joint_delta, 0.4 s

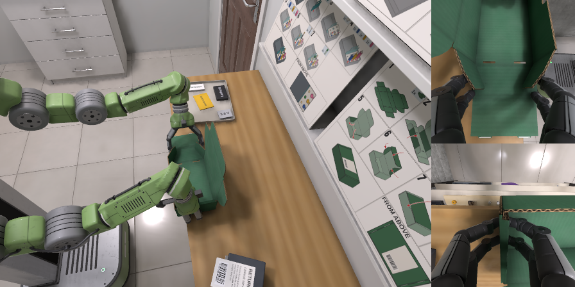R joints -9 11 43 59 46 -129 -38, 607 -119 26, 18 2 -98, -4 100 1, 3, tips 18 -10 143, 18 10 143, -18 9 143, -18 -10 143. L joints 9 24 39 37 80 -129 44, 617 146 28, 0 -55 -84, -100 0 0, 105, tips 18 61 147, 18 -60 146, -18 -61 147, -18 61 147. Torso joints 595. Base. Camera 585 -443 862, 15 57 -81, 98 -20 4

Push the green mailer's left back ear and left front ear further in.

R500500500501499500499497t500515492i501474486m501476487r501534476 L500502499499500500500466t501479500i500514500m500519501r500483501 B500500500
